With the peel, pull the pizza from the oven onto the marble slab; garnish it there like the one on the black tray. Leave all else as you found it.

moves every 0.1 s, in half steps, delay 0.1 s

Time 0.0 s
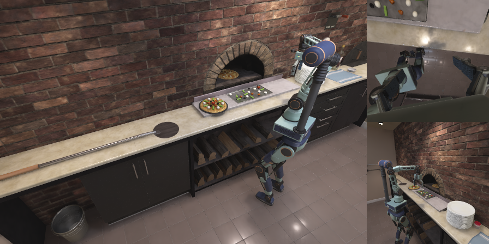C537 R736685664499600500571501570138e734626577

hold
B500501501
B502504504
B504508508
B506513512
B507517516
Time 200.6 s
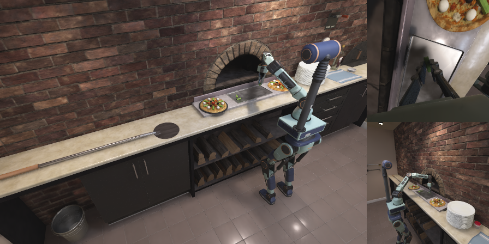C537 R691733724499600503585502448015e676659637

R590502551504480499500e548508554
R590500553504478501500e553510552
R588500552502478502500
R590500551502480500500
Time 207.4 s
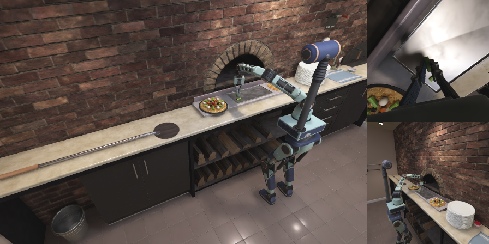C537 R623743691500600500600500491015e656664609

R571448518500484500500
R593470524500482500500
R599490525498480498500e529470511
R601498526498480498500e527474513
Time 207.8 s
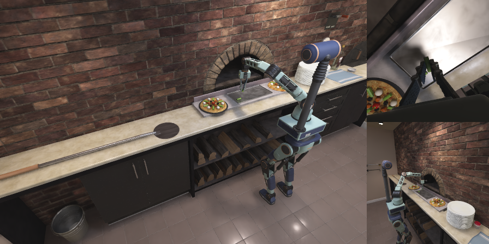C537 R640733696499600500600501504015e663655611

R601500526500480498500e530474516
R603498526500478498500e532476518
R603498526500478498500e535478521
R601500526500478500500e535478523
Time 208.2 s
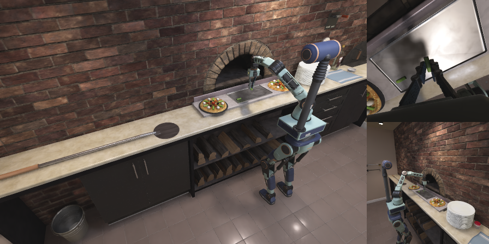C537 R662733701500600500598500520015e671650615

R601500526500476500500e534482528
R603500526500476498500
R601500526500478498500
R601500526500478500500
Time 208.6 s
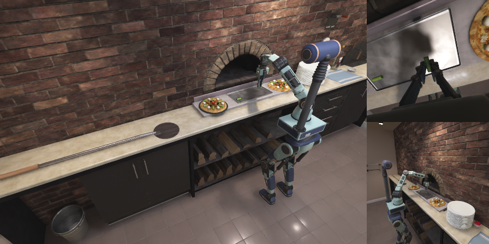C537 R685733707500600500593500537015e679646622

R603500526500476500500e537494533
R601500526500476498500e534498536
R601500526500478498500e539498539
R601500526500478500500e541500539
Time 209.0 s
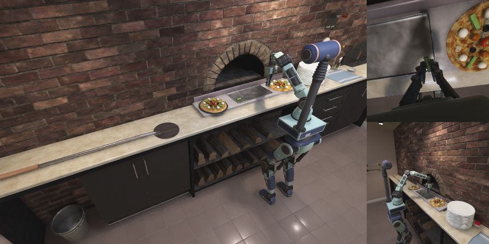C537 R707733712500600499585501553015e688645630

R603500526502478500500e543504540
R603500526502478500500e545506542
R601500526500478500500e548510543
R603500526500480500500e550514545
